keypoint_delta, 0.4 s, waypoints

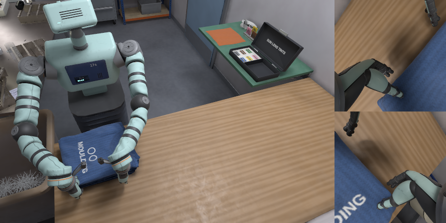R -364 904 354, -27 75 61, 29 67 -68, 51, tips 13 9 107, 19 70 109, 3 75 108. L -181 905 416, -20 75 63, -22 -66 72, 50, tips 12 -9 107, 19 -71 108, 3 -73 109. Base. Camera 985, 2 75 66, 100 -3 0

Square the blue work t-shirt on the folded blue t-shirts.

R499496500493487519512522475t500480496i499519495m501514497 L499496501494485520508522474t500520496i499482496m500483496 B500500500
